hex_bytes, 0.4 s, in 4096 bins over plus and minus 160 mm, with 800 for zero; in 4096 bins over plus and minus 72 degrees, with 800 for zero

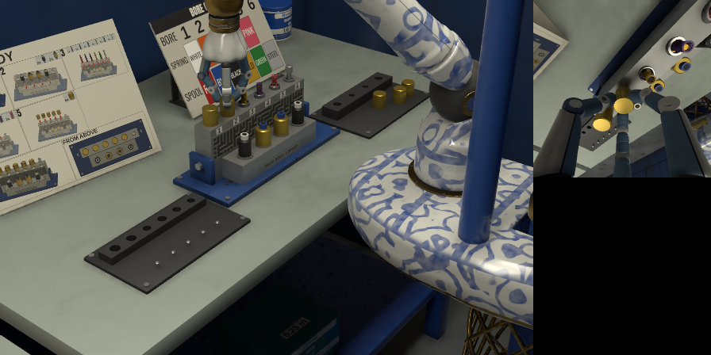R -87 772 1587, -1 100 0, 90 1 -43, 23, tips 0 -18 146, 20 8 146, -17 11 145. Base. Camera 938, 0 52 86, 100 1 0

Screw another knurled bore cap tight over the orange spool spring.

7F87FC7FC800800800C967F36EC87D9C48428E06F190B8B6800800800
